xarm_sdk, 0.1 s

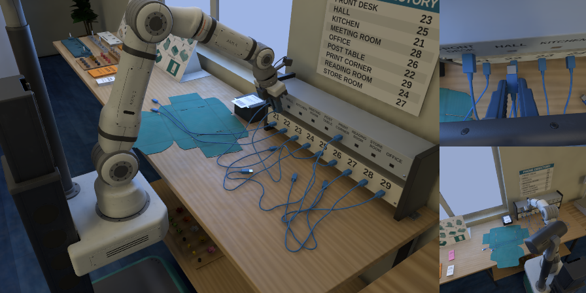R 637 -27 166, 42 0 -91, 1 -100 0, 14. Base. Camera -147 -878 745, 45 71 -55, 84 -54 0
arm.set_servo_cartesian([636.5, -27.1, 165.5, 179.9, -24.6, 0.3])
arm.set_gripper_position(106)
base.move(0.0, 0.0, 0.0)

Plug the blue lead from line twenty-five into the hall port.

arm.set_servo_cartesian([642.2, -28.3, 166.3, 180.1, -25.0, 0.3])
arm.set_gripper_position(0)
